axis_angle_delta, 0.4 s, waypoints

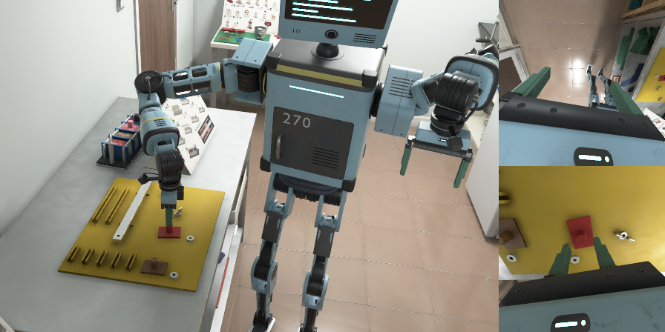R 384 -365 81, 0 -1 -100, -91 -41 1, 42. L 479 355 506, 0 0 -100, 0 -100 0, 110. Base. Camera 1564 244 1130, -81 -24 -54, -33 94 7

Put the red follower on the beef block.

right position: 0.1 0.2 -3.3; rotation: 0.75 -0.66 -0.01 0.5
left position: 0.0 0.0 0.0
base: 0.0 0.0 0.0
